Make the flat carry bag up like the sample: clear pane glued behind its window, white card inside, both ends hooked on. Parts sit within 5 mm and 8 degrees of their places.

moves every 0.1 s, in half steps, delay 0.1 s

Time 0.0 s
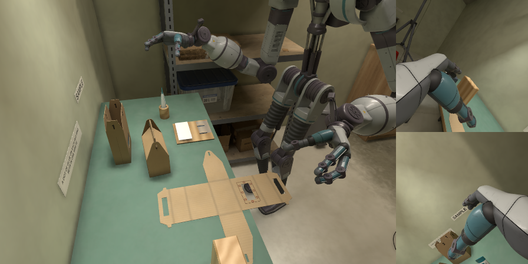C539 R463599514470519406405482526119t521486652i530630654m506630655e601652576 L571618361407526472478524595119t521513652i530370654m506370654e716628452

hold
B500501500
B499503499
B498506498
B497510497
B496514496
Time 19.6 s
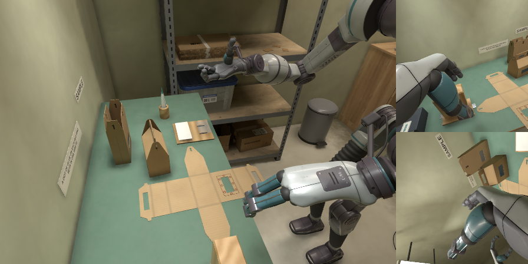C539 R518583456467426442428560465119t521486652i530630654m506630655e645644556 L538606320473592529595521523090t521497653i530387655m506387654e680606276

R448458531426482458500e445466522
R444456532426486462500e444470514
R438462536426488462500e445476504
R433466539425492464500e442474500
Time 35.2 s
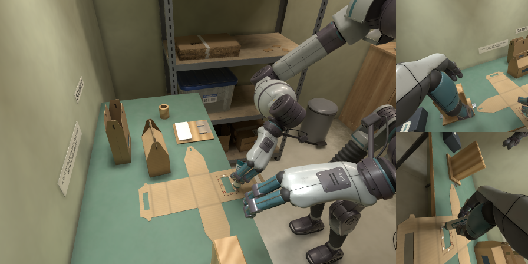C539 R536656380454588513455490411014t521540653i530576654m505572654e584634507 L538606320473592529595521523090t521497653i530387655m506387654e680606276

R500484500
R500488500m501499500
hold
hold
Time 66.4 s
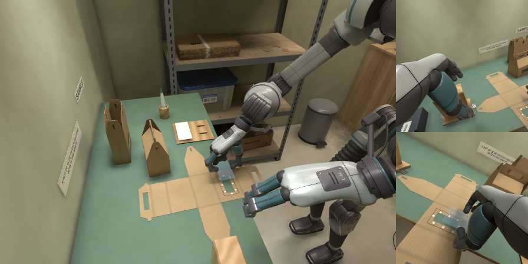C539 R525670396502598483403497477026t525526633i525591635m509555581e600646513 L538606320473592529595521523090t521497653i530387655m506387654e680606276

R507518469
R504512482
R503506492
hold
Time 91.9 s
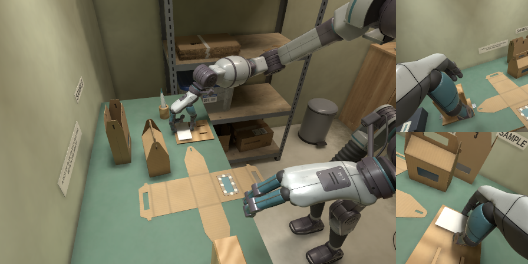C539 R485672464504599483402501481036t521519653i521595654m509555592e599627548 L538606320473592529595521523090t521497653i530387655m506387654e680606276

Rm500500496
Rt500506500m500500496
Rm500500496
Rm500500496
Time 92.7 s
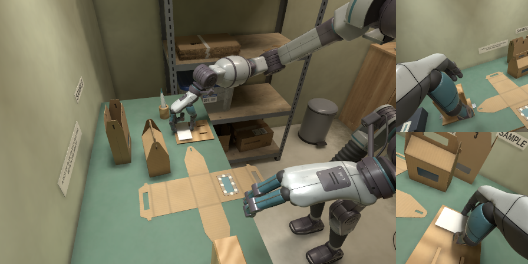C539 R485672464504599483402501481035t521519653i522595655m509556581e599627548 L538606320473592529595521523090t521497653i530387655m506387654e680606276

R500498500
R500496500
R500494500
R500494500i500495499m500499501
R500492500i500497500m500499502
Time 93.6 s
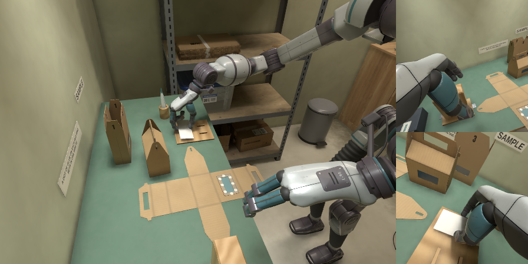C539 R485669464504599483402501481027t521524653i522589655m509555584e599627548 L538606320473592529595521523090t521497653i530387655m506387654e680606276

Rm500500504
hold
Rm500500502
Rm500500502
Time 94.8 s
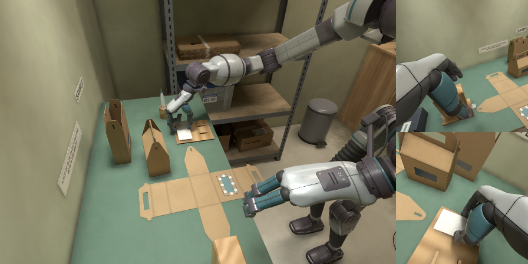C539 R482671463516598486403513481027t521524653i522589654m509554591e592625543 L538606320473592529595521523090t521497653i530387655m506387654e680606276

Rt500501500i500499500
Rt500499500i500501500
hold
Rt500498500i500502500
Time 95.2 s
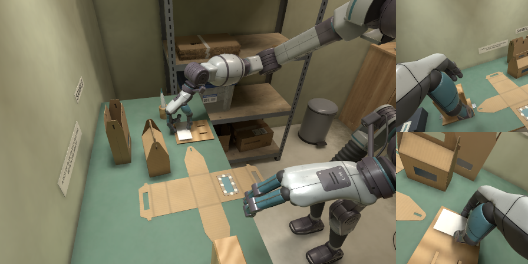C539 R482671464516598486403514481028t521524653i522589654m509554591e592625543 L538606320473592529595521523090t521497653i530387655m506387654e680606276

Ri500502500
Rt500496500i499505500
Ri499507500
Ri499508500
hold
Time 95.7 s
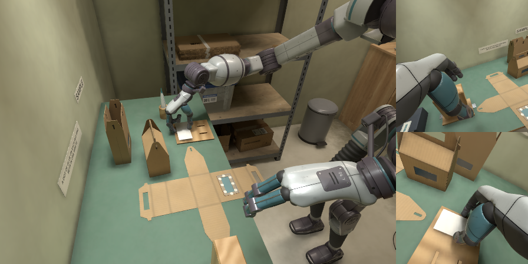C539 R482671464516598486403513481033t521520653i522593654m509554591e592625543 L538606320473592529595521523090t521497653i530387655m506387654e680606276

Ri500501500
Rt500497500i500502500m500500501
hold
hold
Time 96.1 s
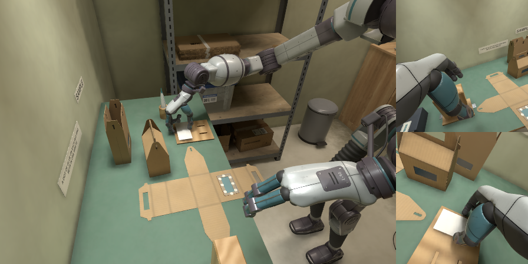C539 R482671464516598486403514481036t521519653i521597654m509554592e592625543 L538606320473592529595521523090t521497653i530387655m506387654e680606276

hold
Rt500497500i500504501
Rt500497500
Rt500497500
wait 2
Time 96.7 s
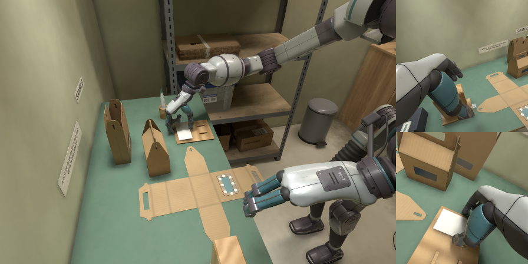C539 R482671464516598486403514481044t522514653i521603655m509554592e592625543 L538606320473592529595521523090t521497653i530387655m506387654e680606276

hold
R504498500506498505500
R508496499509496511500
R510496499511496513500
R512498499513496513500
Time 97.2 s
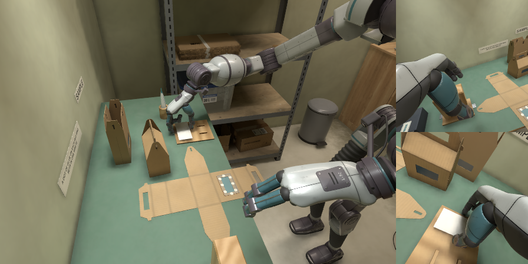C539 R483671464512599490403509480044t521514653i521603655m509554592e593625544 L538606320473592529595521523090t521497653i530387655m506387654e680606276

R510496497512498515500
R510498497511498513500
R506498499505498509500
hold
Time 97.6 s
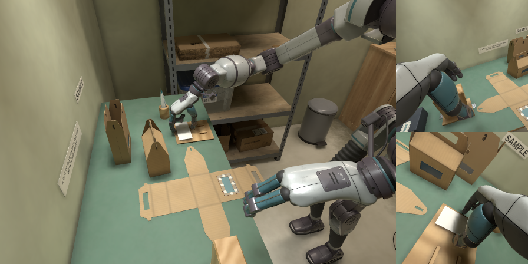C539 R485670464502600499402501478044t521514653i521603655m509554592e596626546 L538606320473592529595521523090t521497653i530387655m506387654e680606276

hold
hold
R500502500
R500504500
R500506500
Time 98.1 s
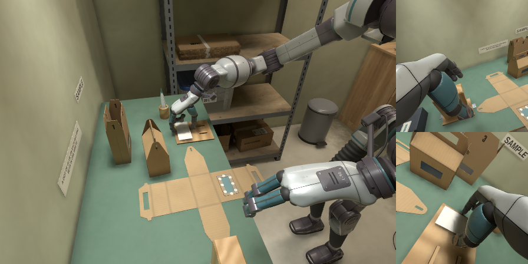C539 R485670464501600498402501478044t521514653i521603655m509554592e596626546 L538606320473592529595521523090t521497653i530387655m506387654e680606276

R500506500
R500506500
R500506500
R500506500
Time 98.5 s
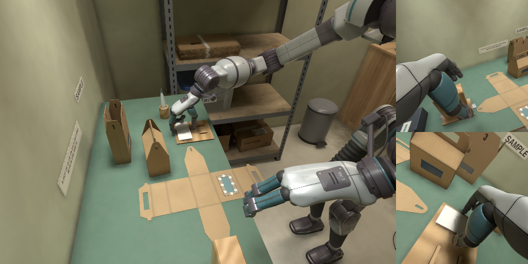C539 R485671464501600498402501478044t521514653i521603655m509554592e597626546 L538606320473592529595521523090t521497653i530387655m506387654e680606276

R500508500
R500508500
R500500500
hold
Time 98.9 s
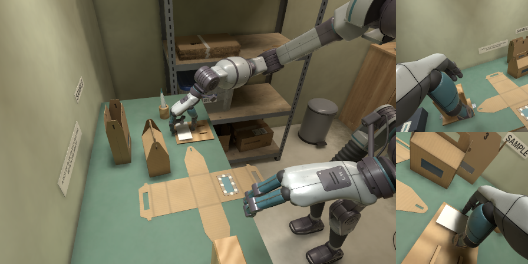C539 R485672464501600498402501478045t521513653i521603655m509554592e597626546 L538606320473592529595521523090t521497653i530387655m506387654e680606276

hold
hold
hold
hold
Rt500504500i500498500
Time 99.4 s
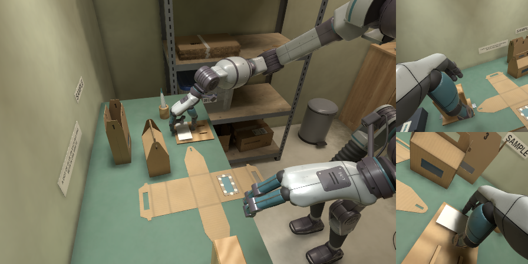C539 R485672464501600498402501478045t521513653i521603655m509554592e597626546 L538606320473592529595521523090t521497653i530387655m506387654e680606276

R500502500t500506500i500495500
Ri500491500
Rt500505500i500496500
Rt500504500i500495500
Rt500504500i500499500
hold
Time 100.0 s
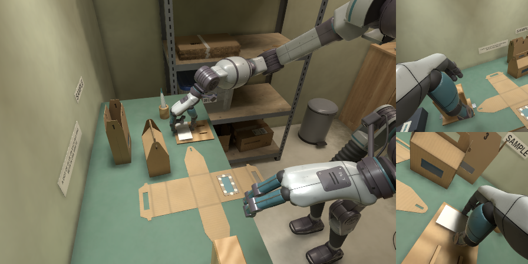C539 R485672464501600498402501478037t521518653i521597655m509554592e597626546 L538606320473592529595521523090t521497653i530387655m506387654e680606276

Rt500500499i500497499
Rt500503500i501494499m500500499
Ri501493499m500500496
Rt500504500
Rm500500496
Rm500500496
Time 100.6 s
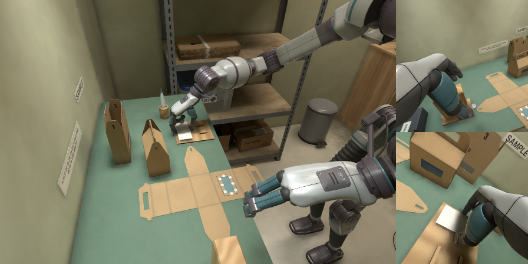C539 R485672464501600498402501478036t521519653i521596655m509554589e597626546 L538606320473592529595521523090t521497653i530387655m506387654e680606276

hold
hold
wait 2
R500500502
R500498502
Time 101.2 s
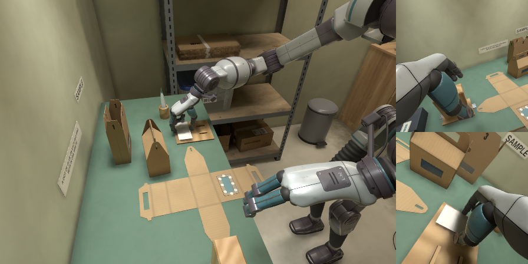C539 R485672464501600498402501478036t521519653i521596655m509554585e597626546 L538606320473592529595521523090t521497653i530387655m506387654e680606276

R500494500
R502492500
R500490500
R500492500t500503500i500497500m500500499
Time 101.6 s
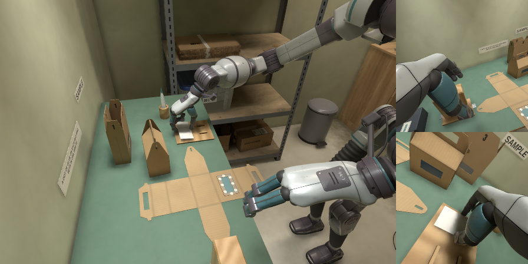C539 R485671464501600498402501478031t521521653i522591654m509554585e596626546 L538606320473592529595521523090t521497653i530387655m506387654e680606276

R500490498t500503500
Rt500501500i500503500m500500507
R500498500
Rm500500507
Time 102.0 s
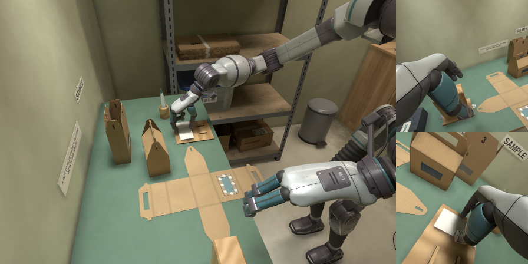C539 R485669464501600498402501478028t521524653i522591654m509554588e596626546 L538606320473592529595521523090t521497653i530387655m506387654e680606276

hold
hold
R506494505490500501500
R511484509478500500500
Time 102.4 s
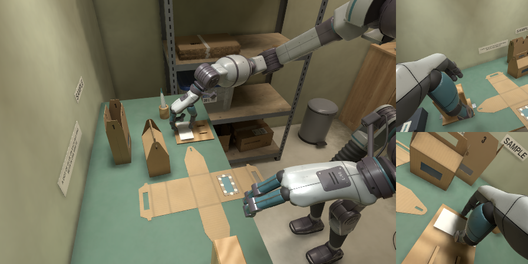C539 R485669463501600498402500478030t521523653i522593654m509554593e596626546 L538606320473592529595521523090t521497653i530387655m506387654e680606276

R511484511478500500500
hold
hold
hold
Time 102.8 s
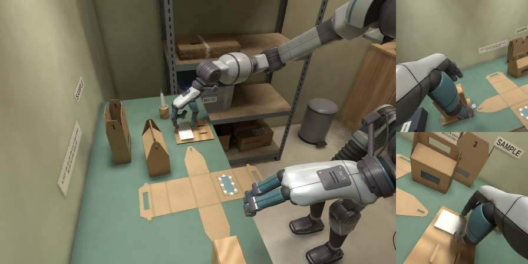C539 R487666465501599486402498478030t521523653i522593654m509554593e600626551 L538606320472592529595521523090t521497653i530387655m506387654e680606276

hold
hold
Ri500501501
Rt500494501i499506501
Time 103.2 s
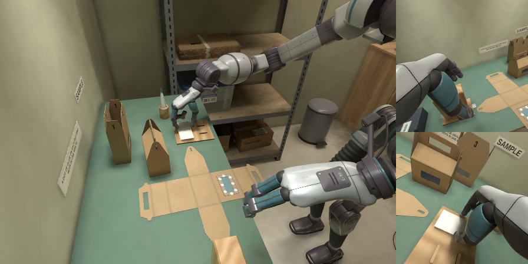C539 R487667465501599486402498478030t521523653i522593654m509554593e600626551 L538606320473592529595521523090t521497653i530387655m506387654e680606276

Rt500486502i499519502
Rt500473501i500525500
Rt501472499i501525498
Rt501482498
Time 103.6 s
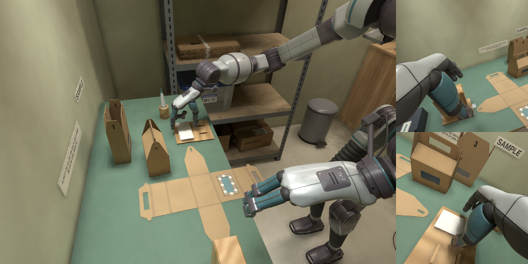C539 R487667465501599486402498478061t521504655i521615656m509554593e600626551 L538606320473592529595521523090t521497653i530387655m506387654e680606276

Rt500489498
Rt500494498i500504499
hold
Rt500497499i500503499
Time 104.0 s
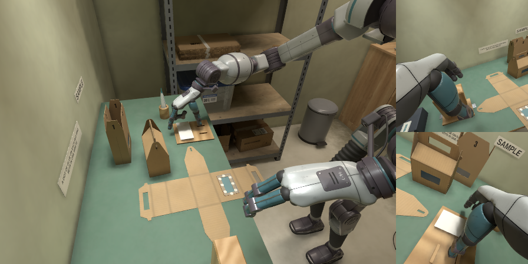C539 R487667465501599486402498478082t522488652i522627654m509554593e600626551 L538606320473592529595521523090t521497653i530387655m506387654e680606276

Rt500504501i500497501
Rt500502501i500499501
hold
hold
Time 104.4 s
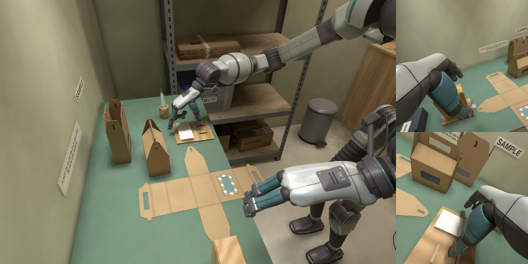C539 R487667465501599486402498478081t522489653i522627654m509554593e600626551 L538606320473592529595521523090t521497653i530387655m506387654e680606276

Rt500503500i500499500
Rt500504501i500498501
Rt500508502i500494502m500500498
Rt499502500i499499499m499500500
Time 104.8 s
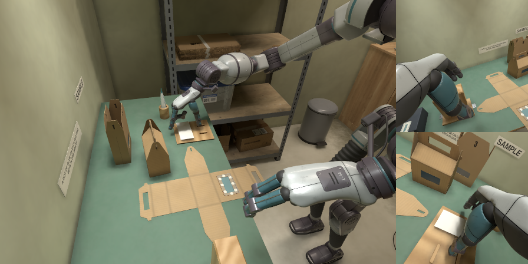C539 R487667465501599486402498478076t522492653i522623655m509554593e600626551 L538606320473592529595521523090t521497653i530387655m506387654e680606276

Rt500505501i500496501
Rt500511502i500492502m500500497
Rt500498499i500506498m500500501
Rt500498500i500505499
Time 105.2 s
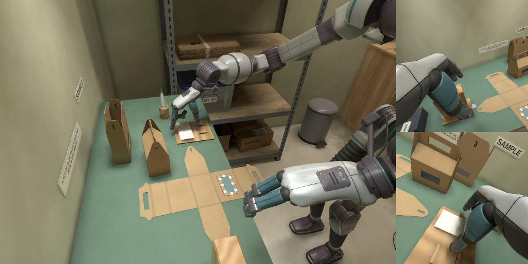C539 R487667465501599486402498478063t522500655i522614657m508554591e600626551 L538606320473592529595521523090t521497653i530387655m506387654e680606276

Rt500502500i500499500m500500499
Rt500497499i500502499m500500501
Rt500504500i500496500m500500499
Rt500508501i500492501m500500497
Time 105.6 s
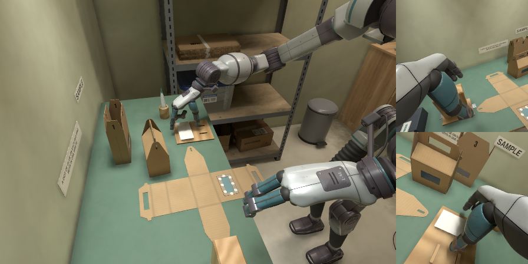C539 R487667465501599486402498478067t521498654i522618656m508554592e600626551 L538606320473592529595521523090t521497653i530387655m506387654e680606276

Rt500497499i500503499m500500501
Ri500505499
Rt500498499i500501499m500500502
Rt500499499i500501499m500500501
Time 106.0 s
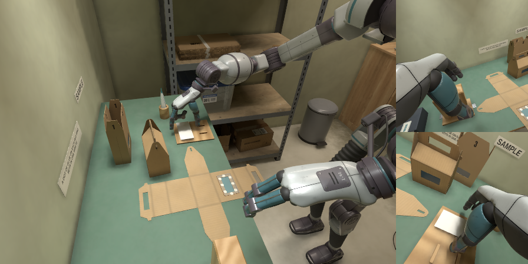C539 R487667465501599486402498478069t521497654i522619655m508554592e600626551 L538606320473592529595521523090t521497653i530387655m506387654e680606276

Rt500505501i500496501m500500499
Rt500498499i500502499m500500501
Rt500501500i500499500
Rt500509501i500491501m500500498
Rt500499500i499500500m500501500
Rt500502499i500499499
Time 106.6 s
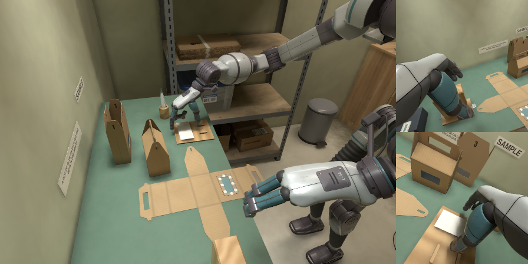C539 R487667465501599486402498478060t522503654i522612656m508554592e600626551 L538606320473592529595521523090t521497653i530387655m506387654e680606276

Rt500502500i500498500m500500501
Rt500498499i500503499
Rt499500500i500500499
Rt500499500i500502500
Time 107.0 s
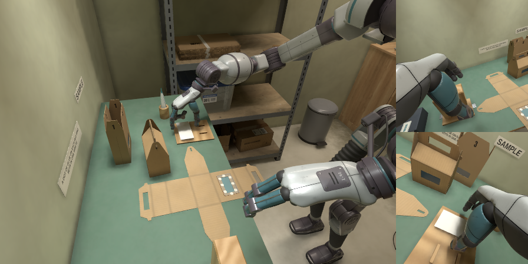C539 R487667465501599486402498478061t521502653i522614655m508554593e600626551 L538606320473592529595521523090t521497653i530387655m506387654e680606276

Rt500510501i500490501m500500498
Rt500502500i500497500m500500501
Rt500503500i500497500m501500500
Rt501512500i501488500m500500498
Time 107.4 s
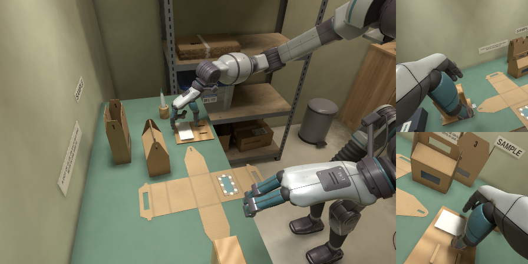C539 R487667465501599486402498478054t521506654i522608655m508554592e600626551 L538606320473592529595521523090t521497653i530387655m506387654e680606276

Rt500498500i500500499m500500501
Rt500499499i500501499m500500501
hold
Rt500499499
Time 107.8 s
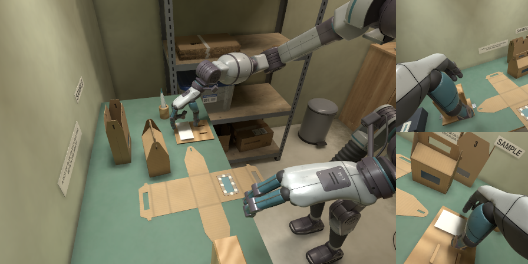C539 R487667465501599486402498478053t521507654i522607654m509554593e600626551 L538606320473592529595521523090t521497653i530387655m506387654e680606276

Rt500501500i500498500
R500502500t500502500i500497500
R500506500t500507500i500493500m500500499
R500508500t500503500i500497498m499500500
R500508500t500503499i500497497
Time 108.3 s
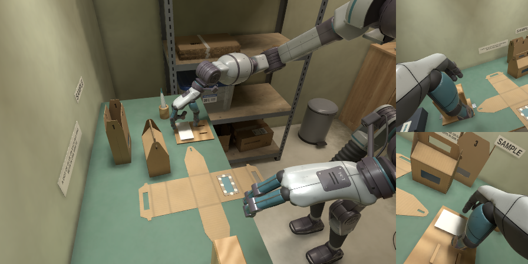C539 R487667465501599486402498478047t522511653i522603654m509554592e600626551 L538606320473592529595521523090t521497653i530387655m506387654e680606276

R500508500t500504495i500498496m500500501
R500508500t500508500i500494501m501500499
R500506500t500499501i500500499m501500500
R500506500t500499498i501498494
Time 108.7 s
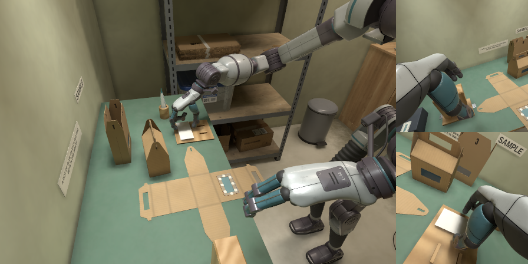C539 R487669465501599486402498478039t522517651i522599652m509554592e601626550 L538606320473592529595521523090t521497653i530387655m506387654e680606276

R500508500t501500493i501499492
R500508500t500503492i501498492
R500508500t501504491i501498493
R498506500t500505495i500498500
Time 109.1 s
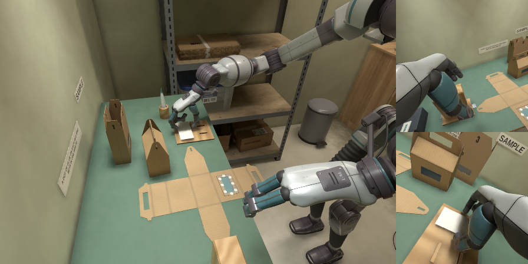C539 R487671465501599486402498478037t522517645i523597643m509554593e601627550 L538606320473592529595521523090t521497653i530387655m506387654e680606276

R498504500t501508498i501493499m500500497
Rt500502496i500500498m499500500
Rt500502500i500497498m499500500
Rt500505499i500495498m500500497
